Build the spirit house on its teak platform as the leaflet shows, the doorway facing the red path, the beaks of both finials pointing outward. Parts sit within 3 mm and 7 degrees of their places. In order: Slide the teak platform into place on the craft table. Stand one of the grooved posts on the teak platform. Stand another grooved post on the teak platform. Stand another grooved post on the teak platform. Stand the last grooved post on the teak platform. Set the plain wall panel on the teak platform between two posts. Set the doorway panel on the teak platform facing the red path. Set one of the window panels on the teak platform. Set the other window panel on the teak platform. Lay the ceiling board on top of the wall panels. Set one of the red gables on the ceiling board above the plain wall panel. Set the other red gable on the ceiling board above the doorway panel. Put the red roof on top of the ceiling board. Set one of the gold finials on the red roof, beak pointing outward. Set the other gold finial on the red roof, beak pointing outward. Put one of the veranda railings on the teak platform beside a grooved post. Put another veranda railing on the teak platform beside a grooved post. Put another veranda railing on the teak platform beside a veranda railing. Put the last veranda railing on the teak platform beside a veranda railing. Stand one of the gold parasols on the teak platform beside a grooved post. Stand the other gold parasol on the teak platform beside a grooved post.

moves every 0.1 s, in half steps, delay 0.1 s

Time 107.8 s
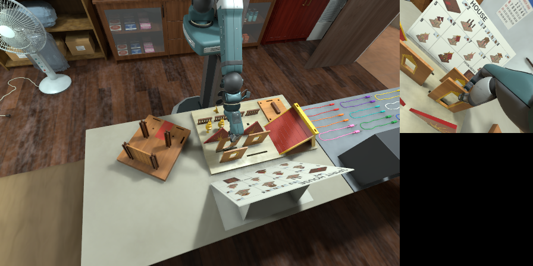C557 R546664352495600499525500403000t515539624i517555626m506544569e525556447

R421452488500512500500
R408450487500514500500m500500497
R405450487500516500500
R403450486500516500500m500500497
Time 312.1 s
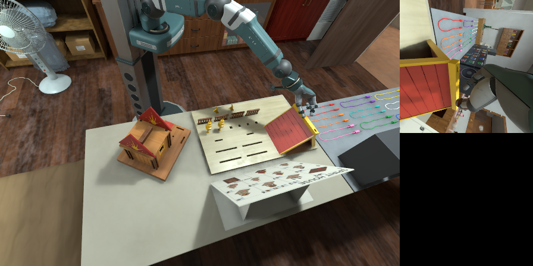C557 R634653378522559422596500528019t515523625i516570625m506544574e526585450

R499518502
hold
R500500500
hold
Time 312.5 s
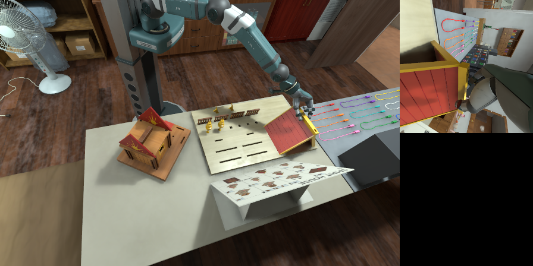C557 R634656378522559422596500527020t515522624i516571625m506544574e526586450

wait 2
R501500498t500506500i499496500
R501502498499500502500
R501502498t500506500i500496500
R500500500500500500500t500505500i500496500
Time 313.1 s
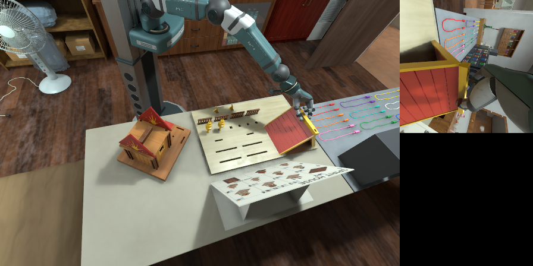C557 R634657378522558422596500528013t515528625i515567625m506544574e526587450

R500500500t500505500i500496500
Rt500504500i500496500
Rt500499500i500496500
Ri501496500
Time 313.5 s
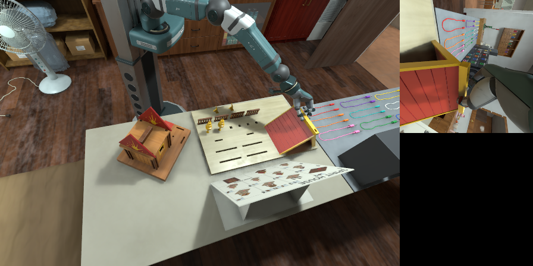C557 R634657378522559422596500527008t515531625i515563625m506544574e526587450

Ri501495500
Rt500504499i500497499
R500496500t501511497i501492497m500500498
R500490500t501517495i502487495m500500497
